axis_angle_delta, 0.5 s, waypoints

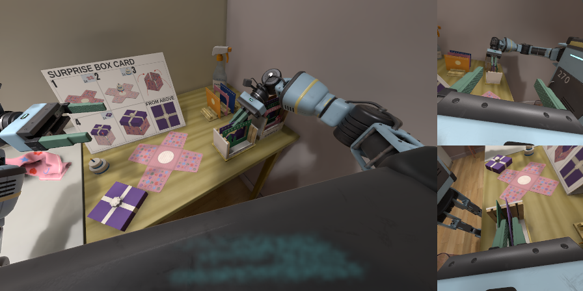R 515 -187 127, -24 76 -60, 95 31 0, 12. L 424 200 296, 1 -100 -7, -100 -1 6, 110. Base. Camera 99 -19 516, 63 -16 -76, -25 -97 0

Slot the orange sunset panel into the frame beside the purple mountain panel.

right position: 0.0 0.0 1.6; rotation: 0.94 0.28 -0.18 0.1
left position: 0.0 0.0 0.0
base: 0.0 0.0 0.0
